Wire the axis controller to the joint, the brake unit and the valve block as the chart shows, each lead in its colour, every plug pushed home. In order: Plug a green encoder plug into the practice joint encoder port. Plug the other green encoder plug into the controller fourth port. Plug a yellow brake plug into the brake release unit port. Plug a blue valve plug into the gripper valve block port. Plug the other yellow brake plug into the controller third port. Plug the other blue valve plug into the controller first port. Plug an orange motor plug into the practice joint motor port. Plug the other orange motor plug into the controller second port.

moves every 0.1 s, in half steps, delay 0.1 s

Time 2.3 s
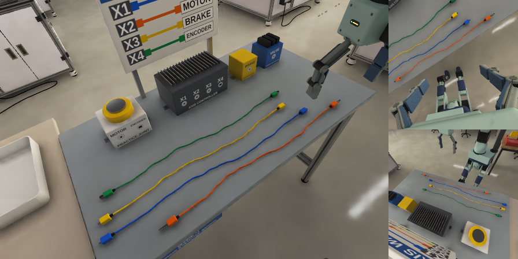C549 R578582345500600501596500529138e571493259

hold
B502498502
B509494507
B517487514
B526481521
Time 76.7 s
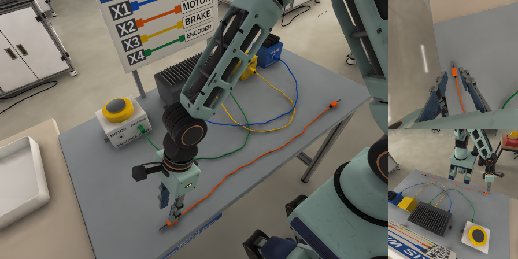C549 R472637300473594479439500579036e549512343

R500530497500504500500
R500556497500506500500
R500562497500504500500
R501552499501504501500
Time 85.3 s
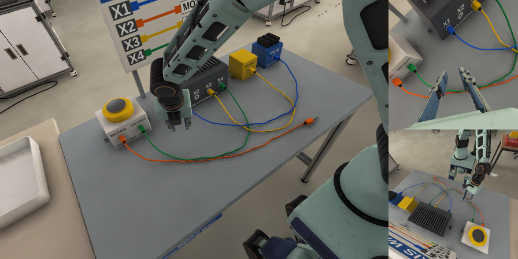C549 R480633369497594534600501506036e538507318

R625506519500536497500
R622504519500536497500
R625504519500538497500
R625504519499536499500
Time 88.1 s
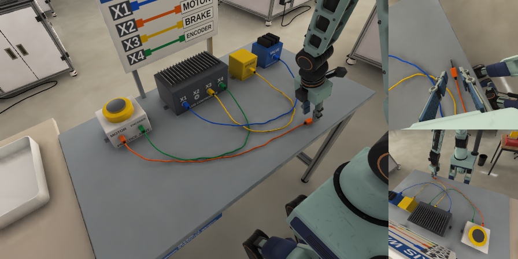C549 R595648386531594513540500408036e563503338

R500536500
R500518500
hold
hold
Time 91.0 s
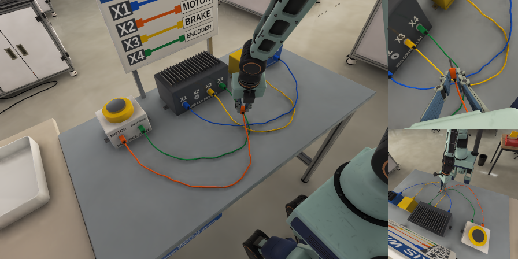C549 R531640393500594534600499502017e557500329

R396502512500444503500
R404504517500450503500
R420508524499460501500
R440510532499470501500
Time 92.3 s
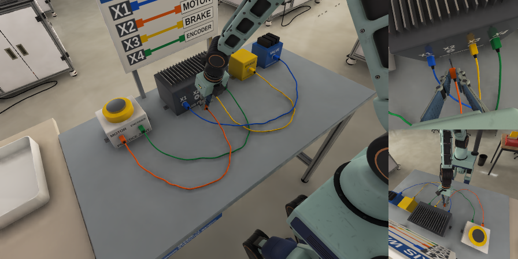C549 R499643406481594529583500556017e557512349

R500498514
R499496527
R497498527
R492500520
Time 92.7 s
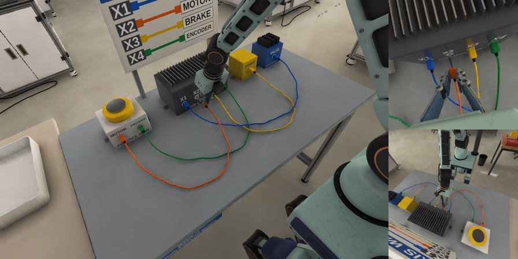C549 R499643409481594529583500556017e558513351

R488498516
R489500514
R489500517
R488500519
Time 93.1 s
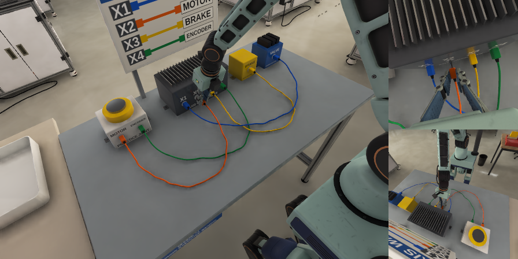C549 R497643413481594529583500556017e558515353

R487500520
R485500522
R485500522
R481502526
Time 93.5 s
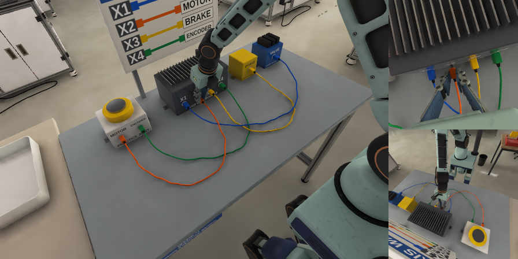C549 R495643415482594528583500556017e558517356

R478502532
R480502530
R482500525
Re503510511
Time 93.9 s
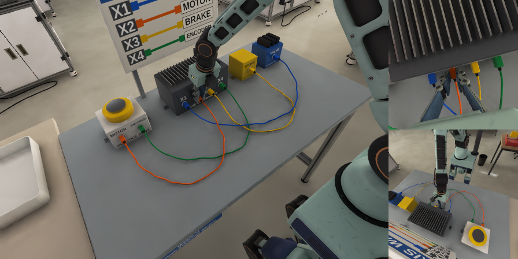C549 R493643417482595527583499556017e557520358

hold
hold
R493500510
R501500499
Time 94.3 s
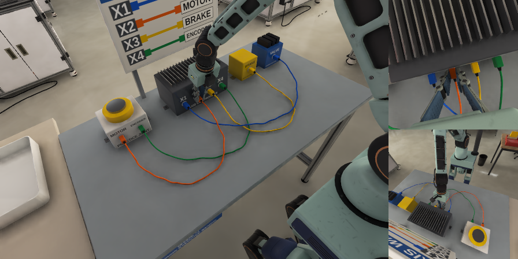C549 R493643418483595527583499556017e558520359

R503500497
R503498497
hold
hold
R501498499500500500519
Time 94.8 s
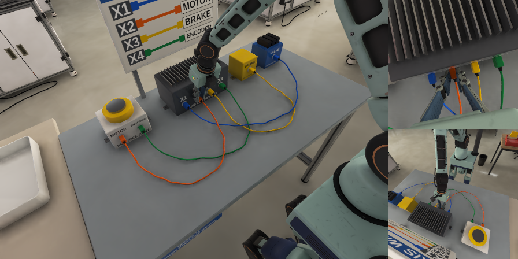C549 R493643417481594528583500556017e558518357

R500498500
hold
hold
hold
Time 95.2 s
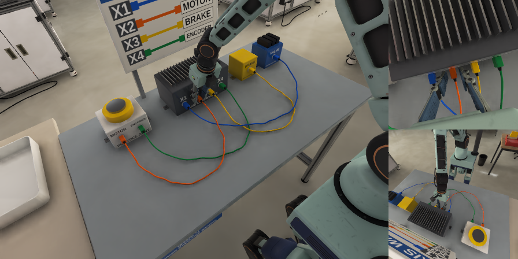C549 R494643417481594528583500556036e558519357

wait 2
R508480488
R516456477500500500505
R527428462
R534416449500500500519
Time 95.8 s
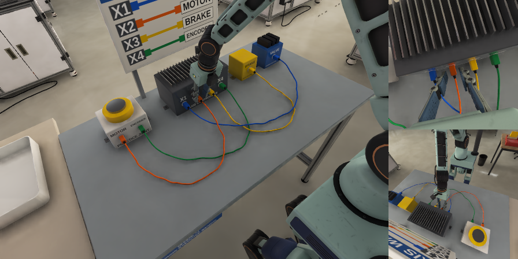C549 R495638415481594529583500556036e560515354

R539410444
R540414439499500499530
R538424445
R532434454499500499518
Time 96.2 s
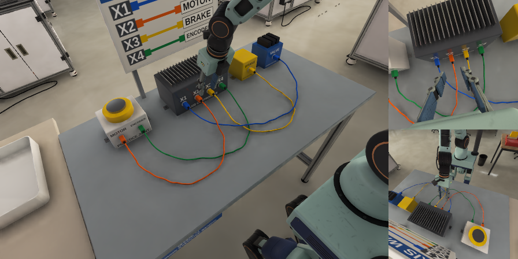C549 R503620403481594529583500556052e571501339

R524452465
R516466474
R507484487
hold
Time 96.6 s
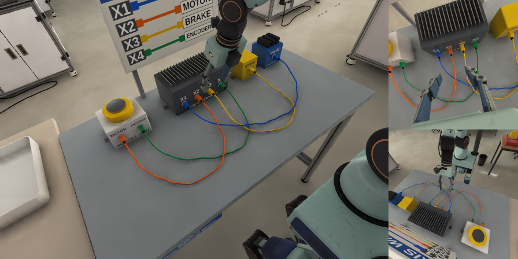C549 R509609395481594529583499556070e577494327

hold
hold
hold
hold
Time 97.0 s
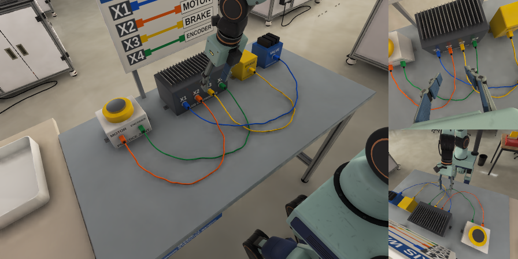C549 R509608394481594529583500556070e577494326

hold
hold
hold
hold
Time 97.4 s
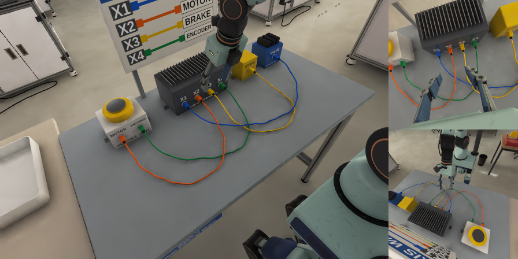C549 R509608394481594529583500556070e577494326

hold
hold
hold
hold
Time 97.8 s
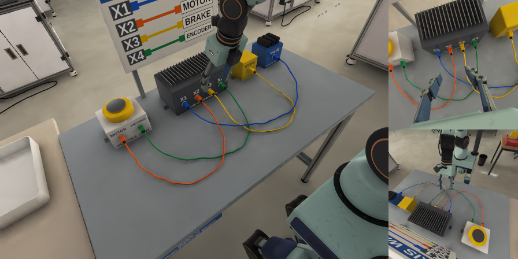C549 R509608395481594529583500556070e577494326

done
